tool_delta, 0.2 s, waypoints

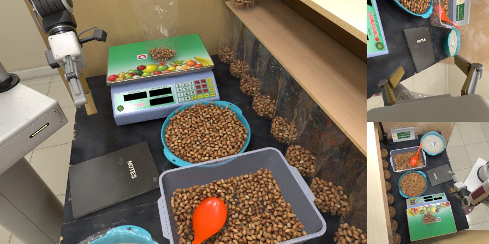R -261 406 469, 27 67 -69, 24 -74 -62, 144. Camera 548, -5 70 71, 100 7 0

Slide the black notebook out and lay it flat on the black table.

done
